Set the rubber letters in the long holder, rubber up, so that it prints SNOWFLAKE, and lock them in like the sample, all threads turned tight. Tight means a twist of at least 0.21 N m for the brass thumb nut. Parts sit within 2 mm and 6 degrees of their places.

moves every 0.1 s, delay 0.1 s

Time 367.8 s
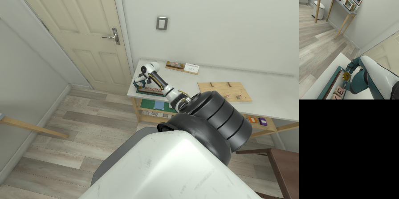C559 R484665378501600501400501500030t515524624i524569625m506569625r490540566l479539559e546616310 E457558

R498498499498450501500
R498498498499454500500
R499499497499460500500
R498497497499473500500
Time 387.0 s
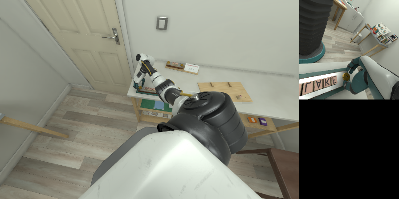C559 R484666378500600499424500435028t515525624i524569625m506568626r490540566l479539560e525605323 E457558

R500501498501501500500t500499500i500496500m500496500
R500500498i500496500m500500499
R501499499501503499500t501507499i499499500m500497499
R501499499500519499500t502520495i499494498m500491497r500500498l500500498
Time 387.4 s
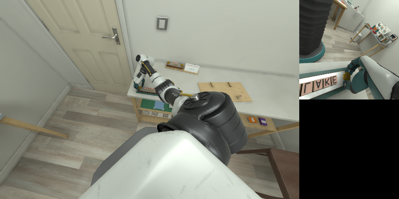C559 R484667378500600500424500435023t515525624i524564625m506564626r490540566l479539560e525606323 E457558

R501499499500537500500t502525492i498491497m500489496r500500497l501500497
R501499498500549501500i498489496m499488495r500500497
R501498498501554501500t503524491i498489496m499487494r500500497l501501497
R500498498501556500500t504527490i498487496m499485494r500500497
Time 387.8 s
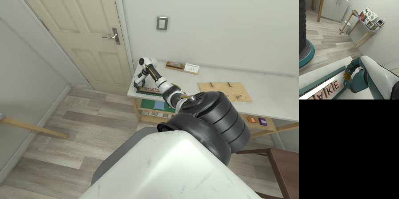C559 R484667378501600500402501478019t514529624i524564625m506563625r490540563l479539557e542615313 E457558

R499498498501555501500t504526490r500500497l500500498
R499498498500553501500t504525491m500486494r500500497l500500498
R499498499501539501500t505524491i498489496l500500498
Rt506522492m500487494r500501497l500501498
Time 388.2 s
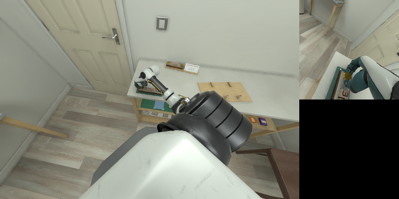C559 R484667378500600500409501541018t512530624i524563625m505563626r490540560l479540554e548621302 E457558

R500498500501505500500t508521493i498491497m500488494l500501498
Rt508520494i498492498m500488495
Rr499501499l500501499
R500498499500506500500
